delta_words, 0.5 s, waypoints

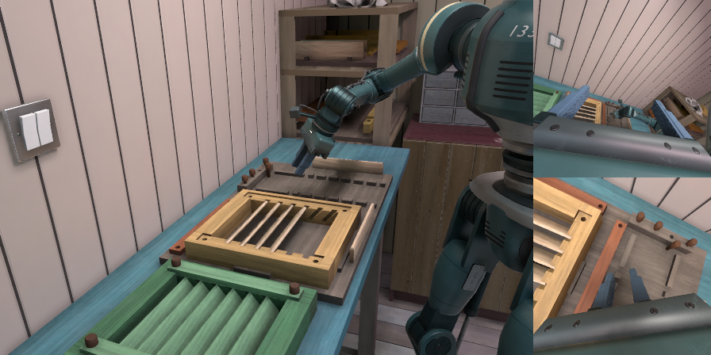R 68 422 1092, -49 86 15, -18 -26 95, 27. L 280 -45 700, -75 18 63, 55 -35 76, 110. Base. Camera 529, -1 38 92, 100 4 0

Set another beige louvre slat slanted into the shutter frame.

R right 109 up 5 away 125 tipnear 12 cw 23 tipright 6 L right 0 tipaway 0 B500500500
